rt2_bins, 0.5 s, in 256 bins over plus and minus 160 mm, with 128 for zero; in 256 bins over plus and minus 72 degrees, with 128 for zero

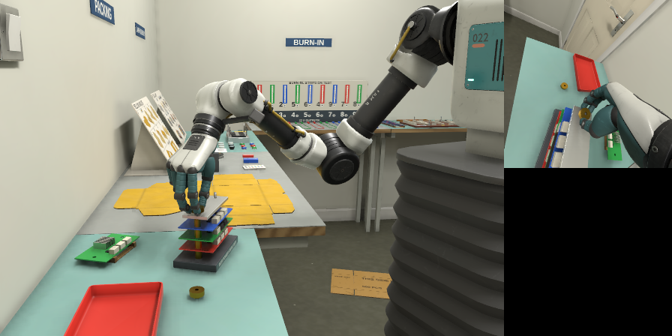R 499 -282 928, 0 -1 -100, 80 60 0, 17, tips 15 31 124, 25 63 125, 6 63 125, -10 41 59, -21 40 54. Base. Camera 757 499 1190, -42 -88 -22, -90 43 0

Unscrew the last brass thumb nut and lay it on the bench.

0 128 129 128 128 128 132 253 127 121 133 129 131 130 128 133 130 127 129 126 128 130 126 128 128 128
